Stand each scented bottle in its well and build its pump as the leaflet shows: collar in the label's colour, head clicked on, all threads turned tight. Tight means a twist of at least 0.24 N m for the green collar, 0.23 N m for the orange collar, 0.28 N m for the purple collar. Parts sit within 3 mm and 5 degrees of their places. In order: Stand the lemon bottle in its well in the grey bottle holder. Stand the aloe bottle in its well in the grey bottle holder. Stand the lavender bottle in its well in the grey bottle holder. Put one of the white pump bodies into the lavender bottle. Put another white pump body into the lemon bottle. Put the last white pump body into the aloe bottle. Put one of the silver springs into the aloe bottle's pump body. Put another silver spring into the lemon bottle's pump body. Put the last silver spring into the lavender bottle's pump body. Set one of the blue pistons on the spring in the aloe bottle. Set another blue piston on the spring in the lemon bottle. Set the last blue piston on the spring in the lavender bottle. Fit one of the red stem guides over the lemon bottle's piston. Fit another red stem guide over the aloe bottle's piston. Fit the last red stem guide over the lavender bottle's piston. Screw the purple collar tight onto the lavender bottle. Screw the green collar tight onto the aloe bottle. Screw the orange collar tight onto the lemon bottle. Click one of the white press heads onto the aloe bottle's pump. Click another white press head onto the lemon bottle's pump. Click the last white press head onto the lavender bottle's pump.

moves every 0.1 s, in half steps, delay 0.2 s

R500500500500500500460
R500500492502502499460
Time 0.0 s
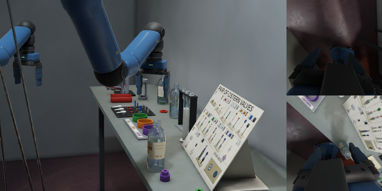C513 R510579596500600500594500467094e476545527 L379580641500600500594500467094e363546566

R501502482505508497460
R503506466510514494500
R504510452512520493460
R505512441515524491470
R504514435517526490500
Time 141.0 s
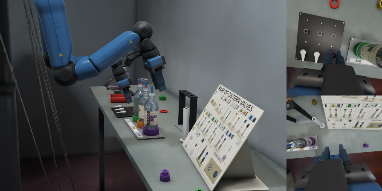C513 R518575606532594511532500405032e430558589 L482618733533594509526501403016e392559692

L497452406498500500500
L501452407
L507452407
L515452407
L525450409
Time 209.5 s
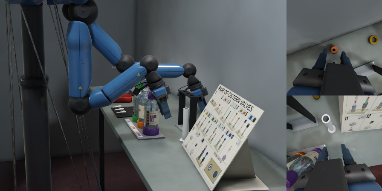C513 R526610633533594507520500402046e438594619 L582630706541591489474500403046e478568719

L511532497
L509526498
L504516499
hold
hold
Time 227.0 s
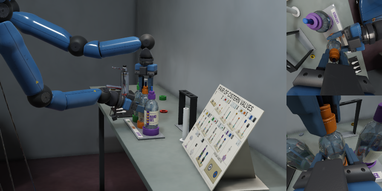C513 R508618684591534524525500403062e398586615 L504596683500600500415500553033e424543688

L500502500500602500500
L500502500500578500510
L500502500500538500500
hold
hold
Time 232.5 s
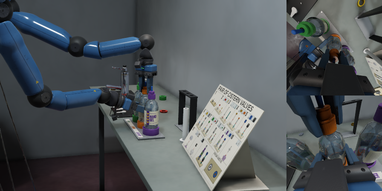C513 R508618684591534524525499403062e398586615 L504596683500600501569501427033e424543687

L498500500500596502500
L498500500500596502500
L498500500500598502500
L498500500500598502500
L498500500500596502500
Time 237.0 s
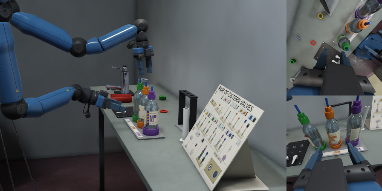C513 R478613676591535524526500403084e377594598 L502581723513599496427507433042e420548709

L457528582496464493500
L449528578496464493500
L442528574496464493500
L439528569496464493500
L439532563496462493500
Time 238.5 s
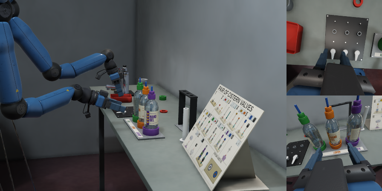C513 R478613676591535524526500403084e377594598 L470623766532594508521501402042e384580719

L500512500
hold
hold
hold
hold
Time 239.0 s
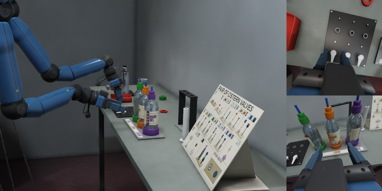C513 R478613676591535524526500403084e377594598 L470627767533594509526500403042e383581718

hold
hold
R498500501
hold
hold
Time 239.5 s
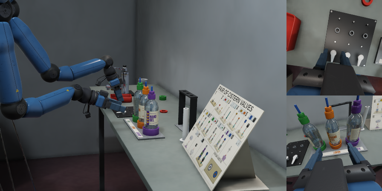C513 R478613677591535524526500403084e377594598 L470627766533594509526500403042e383581718

L500520500
L502540500
L502542500
L500532500
L498518500
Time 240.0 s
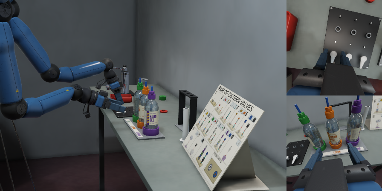C513 R477613677591535524526500403084e377594598 L470634767533594509526500403042e383581718

L498506500
hold
L500498500500500500471
hold
hold
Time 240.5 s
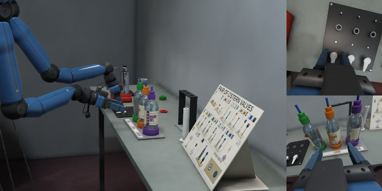C513 R477613677591535524526500403084e377594598 L470636767533594509526500403042e383581718

hold
hold
hold
L500496500
L500482500
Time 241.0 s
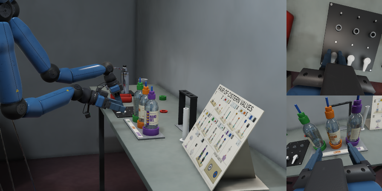C513 R477613677591535524526500403084e377594598 L470636767533594509526500403022e383581718

L501462496
L504436491
L508418484
L514410470
L521412458
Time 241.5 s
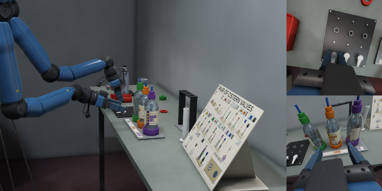C513 R477613677591535524526500403084e377594598 L471623765533594509526500403022e384580718

L526420445
L531428434
L537436427
L538442423
L539444421
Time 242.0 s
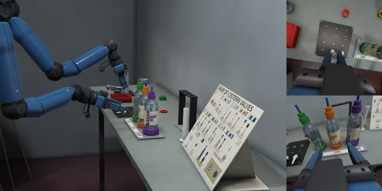C513 R477613677591535524526500403084e377594598 L478602749533594509526501403022e392577714

L539446419
L541444420
L539446419
L539446421
L538446423
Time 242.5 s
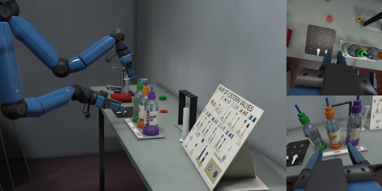C513 R477613677591535524526500403084e377594598 L489586727533594509526501403022e402571706

L535458428
L530474439
L521488458
L513496474
L505500489
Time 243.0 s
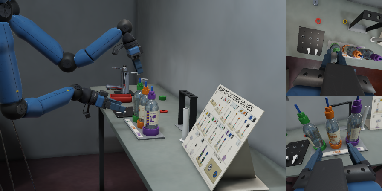C513 R478613677591535524526500403084e377594598 L498577709533594509526501403022e411564698

hold
hold
hold
hold
hold
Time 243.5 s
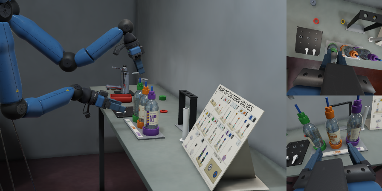C513 R477613677591535524526500403084e377594598 L498577708533594509526500403022e411563697

hold
L500512502500500502500
L501526502
L501528502500500502500
L500522502
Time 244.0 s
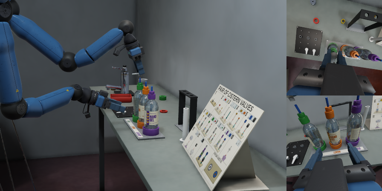C513 R477613677591535524526500403084e377594598 L499580708532594509526500403022e411564697

L498524500
L498530500
L500534500
L500538502
L500534502
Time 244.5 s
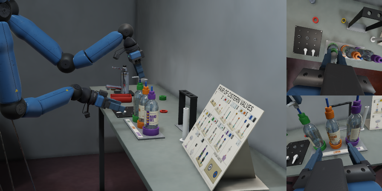C513 R477613676591534524526500403084e377594598 L499583708533594509526500403022e409565697

hold
R503502503500500500500
R505504503
hold
R506502501
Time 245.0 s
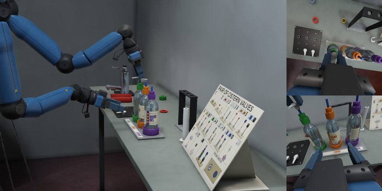C513 R477613676591534524526500403084e377594598 L498583708534594509526500403022e409566697

L500526502500500502500
L500518502500500500500
L500510500500500500500
L500504500500500500500
L500502500
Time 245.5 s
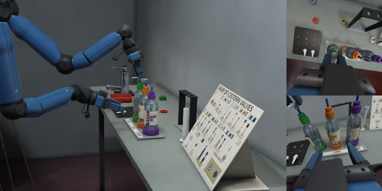C513 R477613676591534524526500403084e377594598 L498583708535593509526500403022e408567697

hold
hold
L500502500500500500518
hold
hold
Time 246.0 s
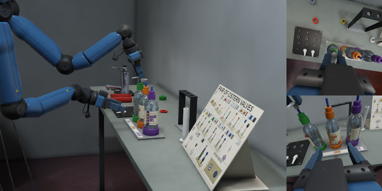C513 R477613677591534524526500403084e377594598 L498583708535593509526500403022e408567697

hold
hold
L500500500
L500496500
L498482501
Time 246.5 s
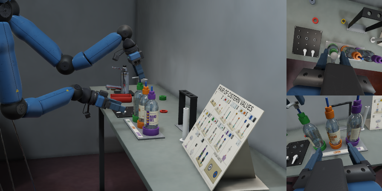C513 R477613677591534524526500403084e377594598 L498583708535593509526500403040e408567697

L497464505
L489452520
L480450538
L467472558
L458496574
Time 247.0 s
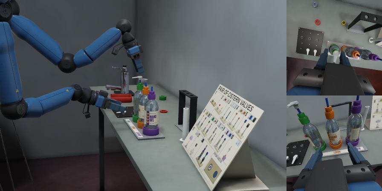C513 R477613677591534524526500403084e377594598 L496574712535593509526500403040e410564700

L455522581
L455540579500500502500
L458554576
L461562571
L463570563
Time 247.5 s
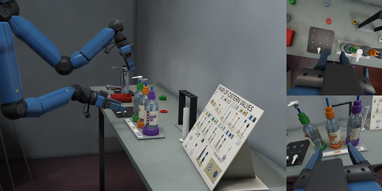C513 R477613677591534524526500403084e377594598 L484581734534594509526500403040e401571710

L467576558
L473584549
L477588542
L481594532500500502500
L486596523
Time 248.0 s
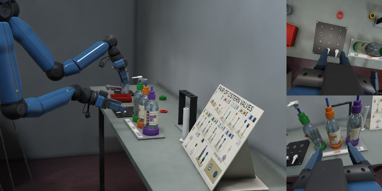C513 R477613677591534524526500403084e377594598 L476603749534594509526500403040e389579713

L490590514
L494580509
L497558503
L500536502
L500516500
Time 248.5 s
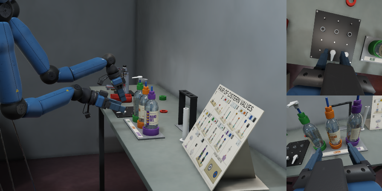C513 R477613677591534524526500403084e377594598 L474626753533594508526499403040e384582713

hold
hold
hold
hold
L498518500
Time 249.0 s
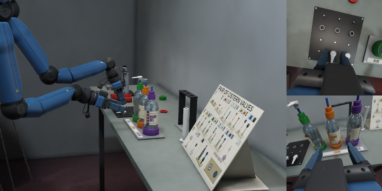C513 R477613677591534524526500403084e377594598 L474628753533594508526500403040e383582712

L498536500
L498538500502500500500
L500530500
L500518500
hold
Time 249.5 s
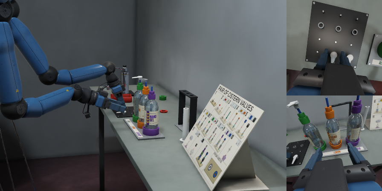C513 R477613677591534524526500403084e377594598 L474635753533594509526500403040e383583712

hold
L499500498500500500473
hold
L500498500
hold
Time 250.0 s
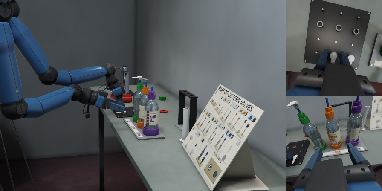C513 R477613677591534524526500403084e377594598 L474636753533594509526500403040e382583712

hold
hold
L500498500
L500482500
L500460500
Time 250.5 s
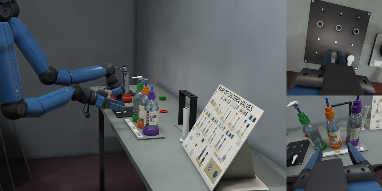C513 R477613677591534524526500403084e377594598 L474636753533594509526500403022e383583712

L500434500
L500416498
L500404498
L505398497
L513398491
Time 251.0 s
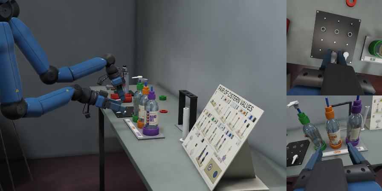C513 R477613677591534524526500403084e377594598 L474617752533594509526501403022e385582713

L523402483
L536412472
L549422463
L561436454
L568446445
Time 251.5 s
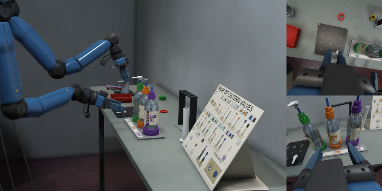C513 R477613677591534524526500403084e377594598 L482591746533594509526501403022e397573714

L570456437
L569464433
L560466425
L550464418
L537464410
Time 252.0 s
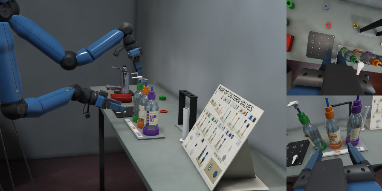C513 R477613677591534524526500403084e377594598 L500580729533594509526501403022e411561708

L526466406498502500500
L514468404
L506470403
L500478403
L495490406
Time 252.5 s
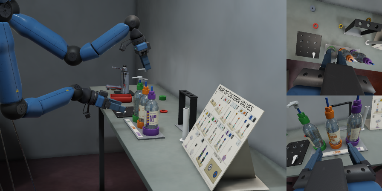C513 R477613677591534524526500403084e377594598 L506571703533594509525500403022e418555695

L495512420
L496532441
L498536467
L499532487500500500500
L500518498
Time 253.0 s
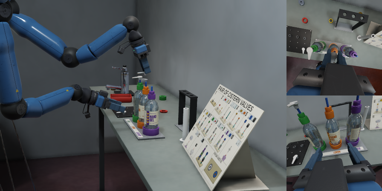C513 R477613676591534524526500403084e377594598 L505575684533594509525500403022e416557685

hold
hold
hold
hold
hold
